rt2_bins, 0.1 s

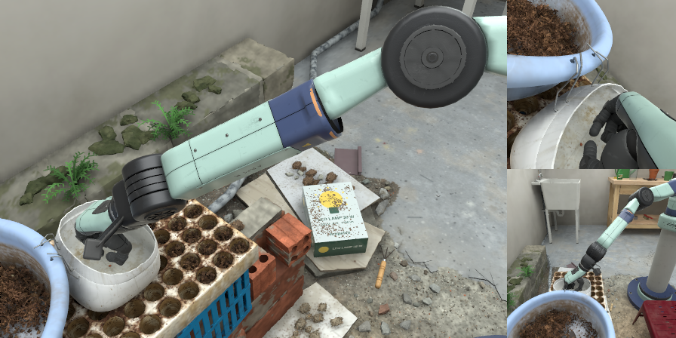R 177 806 243, -3 5 -100, 51 86 3, 0, tips 18 35 106, 18 58 108, 6 44 74, -10 40 66, -21 39 60. Camera -335 557 939, 71 0 -70, -4 -100 -4

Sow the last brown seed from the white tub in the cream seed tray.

0 128 128 123 128 128 128 253 128 128 128 128 128 128 128 128 128 128 128 128 128 128 128
